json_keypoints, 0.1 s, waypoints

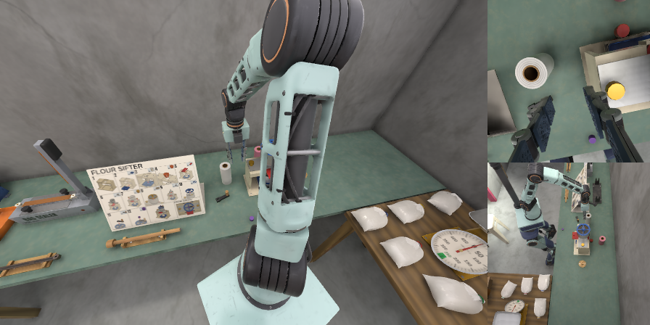R 448 -153 206, 1 -1 -100, -29 -96 1, 43. Base. Camera -12 93 728, 59 -36 -73, -52 -85 0
{"arm": {"points": [447.4, -151.3, 326.2, 457.3, -122.3, 206.0, 439.0, -182.8, 206.5]}, "base": [0.0, 0.0, 0.000]}

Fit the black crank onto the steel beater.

{"arm": {"points": [416.5, -86.3, 277.0, 432.3, -58.5, 157.1, 412.8, -118.6, 157.3]}, "base": [0.1, 0.3, 0.000]}
